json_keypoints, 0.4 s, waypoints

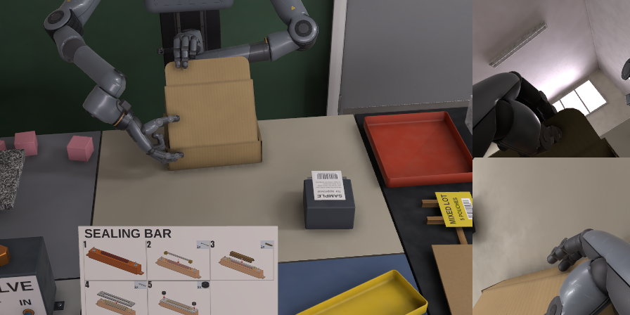R 652 -59 109, -31 93 -18, 51 1 -86, 81, tips 17 -2 124, 28 96 125, 6 97 125, -13 40 67. L 513 -32 244, 95 -6 -29, -30 -1 -96, 0, tips 17 -44 122, 25 -59 125, 6 -58 124, -14 -43 56. Base. Camera 2226 5 1256, -79 5 -61, 8 100 -2
{"right": {"points": [688.7, -170.7, 130.2, 625.7, -58.9, 152.3, 677.8, -58.3, 65.3], "thumb": [16.8, -1.8, 123.9], "index": [28.0, 95.5, 125.0], "middle": [5.6, 96.6, 124.7], "ring": [-13.1, 40.2, 66.6]}, "left": {"points": [398.4, -24.5, 279.5, 509.9, -31.9, 234.7, 515.9, -31.7, 253.8], "thumb": [17.2, -44.5, 121.8], "index": [24.6, -58.8, 124.5], "middle": [5.6, -57.9, 124.2], "ring": [-13.6, -42.9, 56.3]}, "base": [0.0, 0.0, 0.000]}

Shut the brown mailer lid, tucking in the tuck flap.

{"right": {"points": [687.4, -171.0, 128.8, 624.7, -59.2, 150.5, 676.2, -58.6, 64.4], "thumb": [16.9, -1.7, 123.9], "index": [27.7, 95.7, 124.9], "middle": [5.6, 94.7, 124.6], "ring": [-13.3, 40.2, 65.8]}, "left": {"points": [387.4, -24.5, 230.9, 507.1, -31.8, 220.3, 507.2, -31.7, 240.6], "thumb": [20.3, -60.7, 114.7], "index": [23.6, -44.9, 118.5], "middle": [5.6, -43.1, 115.2], "ring": [-13.4, -42.0, 56.2]}}
